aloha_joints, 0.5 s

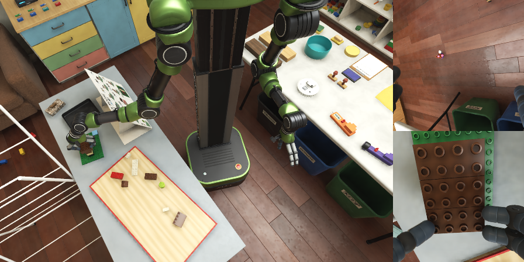R joints 94 19 67 14 -46 159, 63 -790 872, 1 -2 -100, -20 98 -2, 48, tips 0 -33 130, 12 32 131, -12 32 131. L joints 3 -24 126 0 -109 0, 369 235 953, 55 3 -84, -83 -4 -55, 126, tips 0 75 145, 12 -74 147, -12 -73 147. Torso joints 759. Base. Camera 758 -260 2107, -47 7 -88, 20 98 -3
[0.052, -0.416, 2.200, 0.001, -1.900, 0.002, 1.00, 0.000, 0.075, 0.145, 0.012, -0.074, 0.147, -0.012, -0.073, 0.147, 1.638, 0.327, 1.168, 0.247, -0.807, 2.768, 0.38, 0.000, -0.033, 0.130, 0.012, 0.032, 0.131, -0.012, 0.032, 0.131, 0.759, 0.000, 0.000, 0.000]

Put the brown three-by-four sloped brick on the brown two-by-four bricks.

[0.054, -0.416, 2.199, 0.001, -1.899, 0.001, 1.00, 0.000, 0.075, 0.145, 0.012, -0.074, 0.147, -0.012, -0.073, 0.147, 1.638, 0.323, 1.204, 0.240, -0.837, 2.777, 0.37, 0.000, -0.033, 0.129, 0.012, 0.032, 0.131, -0.012, 0.032, 0.130, 0.759, 0.000, 0.000, 0.000]
